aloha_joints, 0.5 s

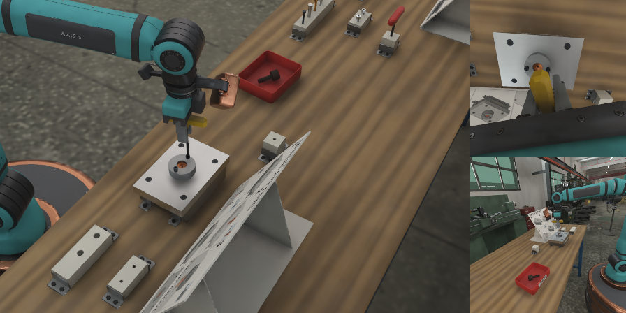R joints -43 -7 102 0 84 3, 450 361 158, 1 0 -100, -64 77 0, 17. Camera 1228 -81 1041, -55 41 -73, 58 82 2
[-0.750, -0.114, 1.773, -0.005, 1.475, 0.060, 0.16]

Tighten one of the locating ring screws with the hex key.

[-0.739, -0.107, 1.766, 0.003, 1.483, -1.153, 0.01]
